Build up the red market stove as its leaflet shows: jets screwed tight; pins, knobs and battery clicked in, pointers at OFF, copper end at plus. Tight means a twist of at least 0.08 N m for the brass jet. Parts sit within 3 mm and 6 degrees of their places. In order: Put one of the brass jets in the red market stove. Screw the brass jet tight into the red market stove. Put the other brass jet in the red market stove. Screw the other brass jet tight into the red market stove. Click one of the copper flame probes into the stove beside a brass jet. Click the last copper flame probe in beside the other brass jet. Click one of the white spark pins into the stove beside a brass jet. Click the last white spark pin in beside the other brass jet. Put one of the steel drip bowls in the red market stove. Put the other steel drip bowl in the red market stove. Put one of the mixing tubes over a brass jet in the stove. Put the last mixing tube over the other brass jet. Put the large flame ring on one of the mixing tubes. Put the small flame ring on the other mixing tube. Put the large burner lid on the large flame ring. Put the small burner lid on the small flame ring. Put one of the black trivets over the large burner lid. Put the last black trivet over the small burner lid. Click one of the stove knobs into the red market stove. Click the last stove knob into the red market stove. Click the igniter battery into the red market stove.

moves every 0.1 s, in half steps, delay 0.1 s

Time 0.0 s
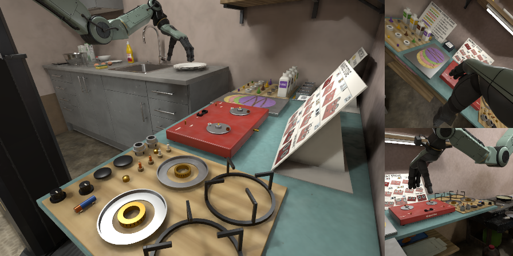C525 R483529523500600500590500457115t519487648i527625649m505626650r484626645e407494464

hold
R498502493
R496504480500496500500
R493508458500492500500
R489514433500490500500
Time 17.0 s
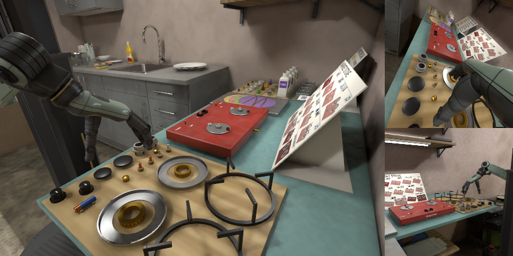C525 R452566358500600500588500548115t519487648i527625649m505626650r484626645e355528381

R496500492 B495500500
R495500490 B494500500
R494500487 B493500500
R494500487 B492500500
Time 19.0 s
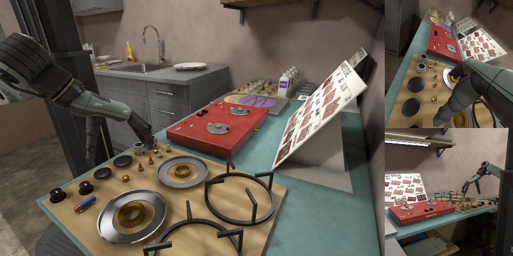C525 R452566359500600500587499549115t519487648i527625649m505626650r484626645e365527396

R487500470 B483500500
R487498470 B483500501
R487498470 B483500501
R487500470 B483500500
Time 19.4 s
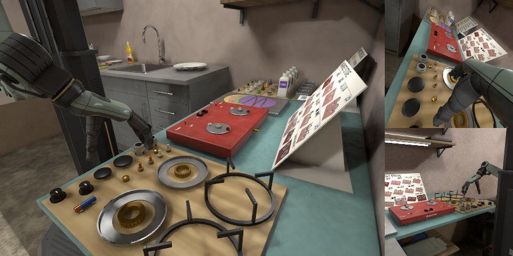C525 R452566359500600500587500549115t519487648i527625649m505626650r484626645e369526400

R485500470 B482500500
R487500470 B482500500
R487500470 B483500500
R487500470 B483500500
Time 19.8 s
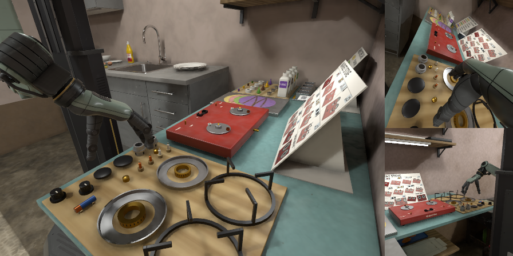C525 R452566360500600500587499549115t519487648i527625649m505626650r484626645e373525404

R488500468 B483500500
R488500468 B484500500
R487500470 B484500501
R488498473 B484500501
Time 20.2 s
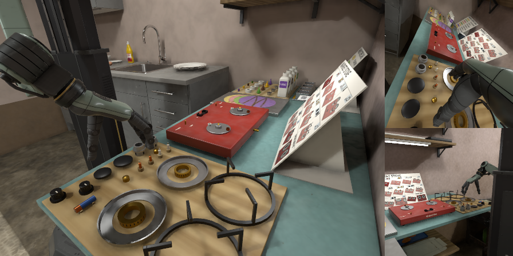C525 R452566360500600500587500549115t519487648i527625649m505626650r484626645e376524407

R488498473 B484500500
R488500473 B485500500
R488500475 B485500500
R488500475 B486500500
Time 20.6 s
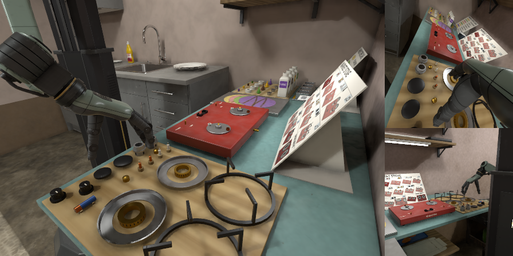C525 R453566360500600500587500549115t519487648i527625649m505626650r484626645e380523410

R489500475 B486500500
R491500476 B487500500
R491500478 B488500500
R491498478 B488500500
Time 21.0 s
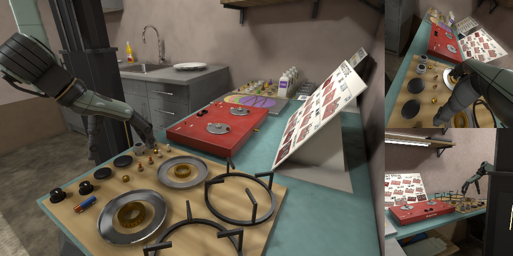C525 R453566360500600500587500549115t519487648i527625649m505626650r484626645e382522412

R492500480 B489500500
R491500482 B490500501
R491500482 B490500501
R493500483 B491500500
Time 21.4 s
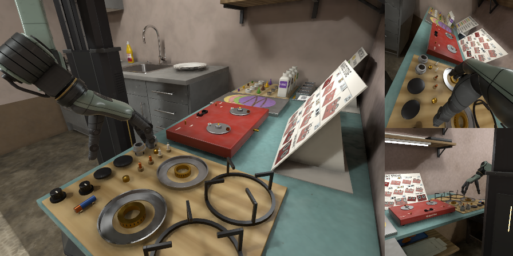C525 R453566360500600500587500549115t519487648i527625649m505626650r484626645e385521413

R494500485 B492500500
R496498488 B493500500
R495500490 B493500500
R495500490 B494500500
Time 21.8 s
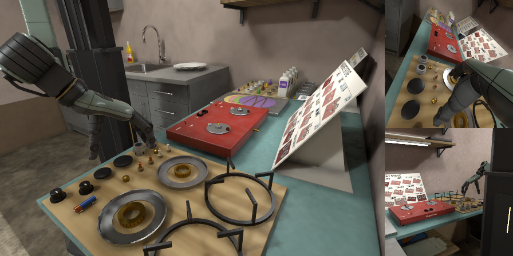C525 R453566360500600500587500549115t519487648i527625649m505626650r484626645e386520415

R496500492 B495500500
R496500492 B496500500
hold
R499498496 B498500500
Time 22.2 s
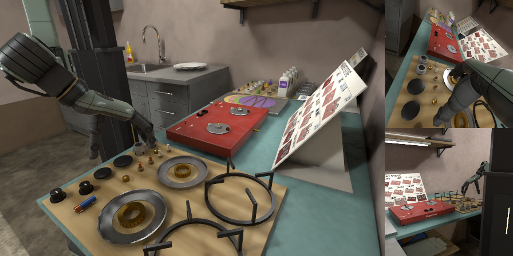C525 R453566361500600500587500549115t519487648i527625649m505626650r484626645e387519415

hold
R494500492
R490500486500502500500 B500500501
R491500489 B500500502
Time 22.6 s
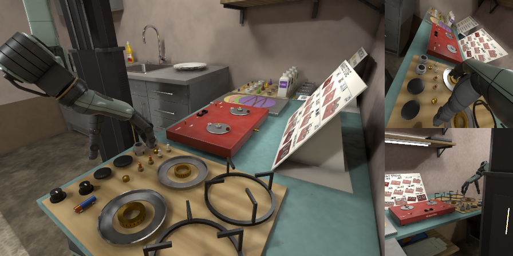C525 R453566360500600500587500549115t519487648i527625649m505626650r484626645e388519415

R496500494 B500500504
R497500497 B500500506
R494500498 B500500507
R491500497500502500500 B500500508
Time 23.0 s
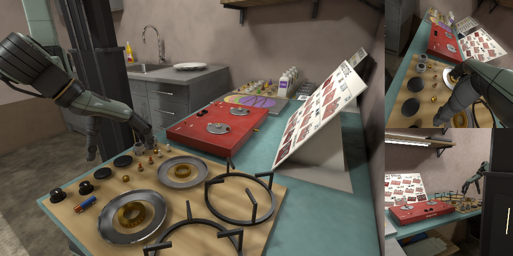C525 R452566359500600500587500549115t519487648i527625649m505626650r484626645e388519414

R489500494500504500500 B500500509
R488500492 B500500511
R487500489500504500500 B500500512
R485500489 B500500513
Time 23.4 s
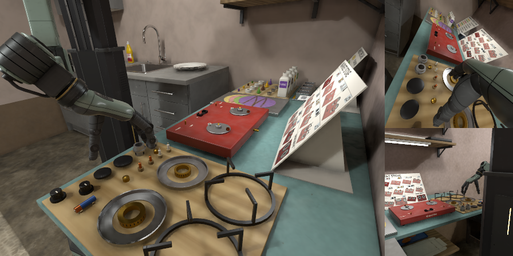C525 R453566360500600500587500550115t519487648i527625649m505626650r484626645e388519415

R481500487499504502500 B500500514
R479500487499506502500 B500500515
R477500486500506500500 B500500516
R476498483500506500500 B500500517
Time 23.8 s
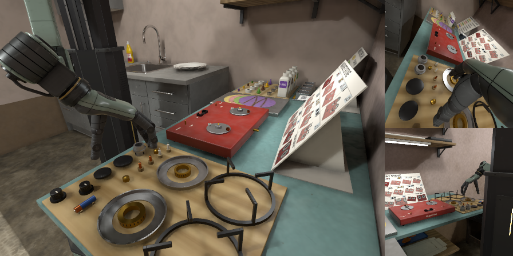C525 R454566360500600500586500550115t519487648i527625649m505626650r484626645e389519415

R475498481500506500500 B500500518
R475500481500506500500 B500500519
R472500482500506500500 B500500520
R470500481500508500500 B500500521
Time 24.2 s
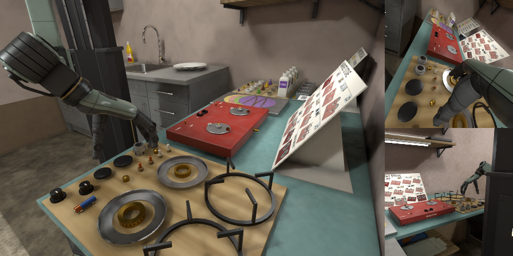C525 R455566361500600500586500551115t519487648i527625649m505626650r484626645e390519415

R469500479500508500500 B500500521
R468500476499508502500 B500500522
R466500476499508502500 B500500523
R466500476500508500500 B500500523
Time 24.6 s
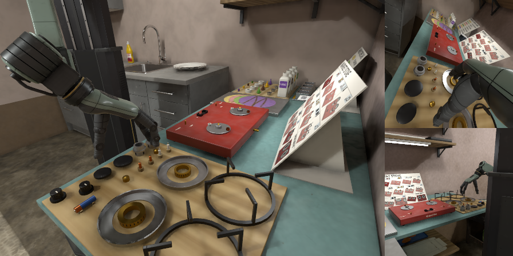C525 R456566361500600500586500552115t519487648i527625649m505626650r484626645e391520415

R466500476500510500500 B500500523
R464500475500510500500 B500500524
R462500474499508502500 B500500524
R462500474499508502500 B500500524
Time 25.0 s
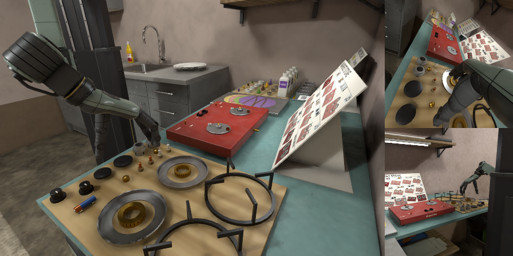C525 R456566362500600501586499552115t519487648i527625649m505626650r484626645e392520416

R463500473500510500500 B500500524
R463500473500510500500 B500500525
R463500473500510500500 B500500525
R462500474499510502500 B500500525
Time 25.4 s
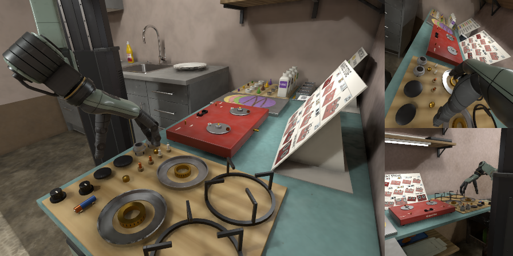C525 R456566362500600501585499552115t519487648i527625649m505626650r484626645e393520416

R462500474499510502500 B500500524
R461500472500510500500 B500500524
R461500472500508500500 B500500524
R462500474499508502500 B500500524
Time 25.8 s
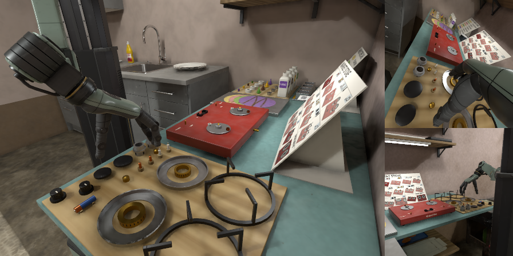C525 R456566362500600501586499552115t519487648i527625649m505626650r484626645e393521417

R464500475497510501500 B500500523
R465500473498510499500 B500500522
R465500473500510500500 B500500521
R464500475500508500500 B500500521
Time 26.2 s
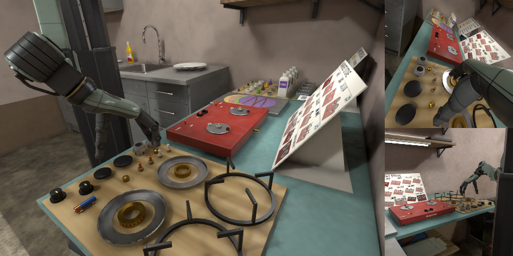C525 R456566362500600500585500552115t519487648i527625649m505626650r484626645e394521417

R466500476500508500500 B500500521
R468500476499508502500 B500500520
R469500479499508502500 B500500519
R469500479500508500500 B500500518
